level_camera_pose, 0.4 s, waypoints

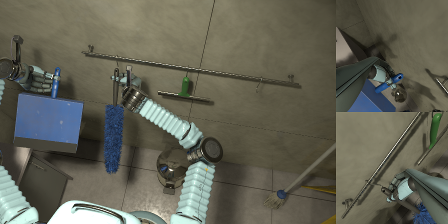R -182 913 559, -88 23 40, 43 73 53, 13, tips 16 73 127, 25 102 127, 7 104 127, -11 105 122, -27 122 106. L -397 876 530, 87 49 7, 48 -80 -35, 15, tips 15 -74 125, 24 -105 127, 7 -107 128, -11 -111 124, -28 -126 106. Camera 2118, 2 91 41, 100 -2 0
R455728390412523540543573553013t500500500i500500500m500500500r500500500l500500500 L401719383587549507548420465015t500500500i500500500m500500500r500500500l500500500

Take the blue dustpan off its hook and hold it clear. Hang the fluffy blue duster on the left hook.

R455730392412515546546553571000t502513495i499492498m500495499r500496499 L401719383587549507548420465000t503489497i499508498m500506498r500506498l499499500
